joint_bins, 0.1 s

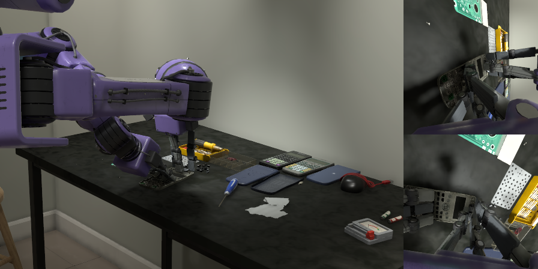R joints 113 31 -75 67 -105 80 -42, 715 78 26, 18 1 -98, 95 24 18, 9. L joints 116 49 -105 120 -152 91 -144, 626 56 19, 75 19 -63, 61 15 78, 0. Torso joints 307. Camera -440 -1233 616, 66 70 -28, 73 -68 2

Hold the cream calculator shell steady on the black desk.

128 129 127 131 126 127 129 49 128 128 128 128 128 128 128 1 128
